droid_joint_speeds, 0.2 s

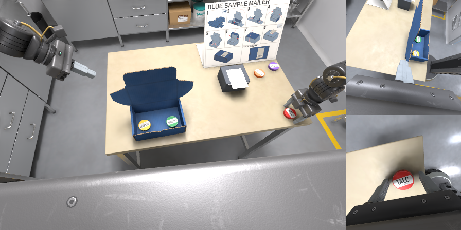R joints 74 62 -122 71 -43 6 9, 429 -601 865, 0 -1 -100, -100 -9 0, 80. L joints 90 54 -99 102 -50 20 -122, 530 236 1119, 5 -62 -79, -100 -8 0, 0. Torso joints 902. Base. Head -6 63. Camera 114 -6 1578, 45 -4 -89, -10 -100 0

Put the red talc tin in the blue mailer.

[-0.01, -0.02, 0.00, -0.03, -0.01, 0.02, 0.00, 0.28, 0.00, -0.01, 0.00, -0.02, 0.00, 0.01, -0.01, 1.00, 0.000, 0.000, 0.000, 0.00, 0.00, 0.00]
